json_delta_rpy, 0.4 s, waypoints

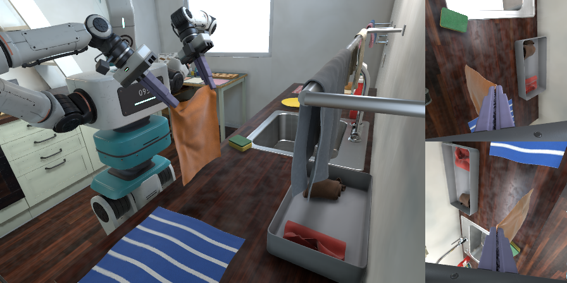R 332 -58 1234, 44 44 -78, -86 -3 -50, 2. L 326 152 1234, 50 -12 -86, 87 4 50, 2. Base. Camera 823 -566 1444, -52 73 -44, 83 55 -6

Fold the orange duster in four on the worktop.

{"right": {"position": {"x": 1.4, "y": -1.1, "z": -12.3}, "rotation": {"roll": 0.0, "pitch": 0.0, "yaw": -0.3}, "grip": 0.02}, "left": {"position": {"x": 1.4, "y": 0.3, "z": -12.3}, "rotation": {"roll": -0.1, "pitch": 0.0, "yaw": -0.2}, "grip": 0.00}, "base": {"forward": -0.1, "left": -0.1, "turn_left": 0.0}}
